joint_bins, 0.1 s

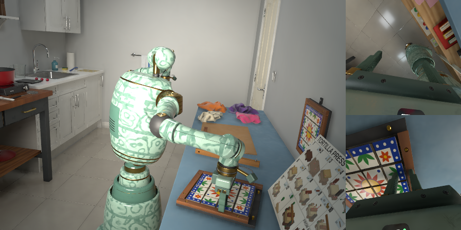R joints 106 128 -93 70 -127 108 -44, 51 -765 39, 0 0 -100, -75 -66 0, 30. L joints 118 86 -80 138 161 -135 106, 320 339 166, 0 0 -100, 0 -100 0, 110. Torso joints 247. Base. Camera -495 -1415 569, 44 86 -26, 90 -44 7

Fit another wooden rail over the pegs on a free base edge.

128 127 127 127 128 128 128 69 128 128 128 128 128 128 128 255 128 128 128 128
